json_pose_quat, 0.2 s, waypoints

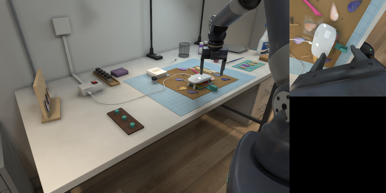R 359 -431 837, 0 0 -100, -95 -30 0, 83. Base. Camera 181 473 1193, 46 -74 -49, -86 -52 -3
{"arm": {"position": [0.359, -0.431, 0.837], "rotation": [0.001, 0.807, -0.591, 0.000], "gripper": 0.083}, "base": [0.000, 0.000, 0.000]}

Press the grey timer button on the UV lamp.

{"arm": {"position": [0.380, -0.452, 0.835], "rotation": [0.001, 0.689, -0.725, 0.000], "gripper": 0.092}}
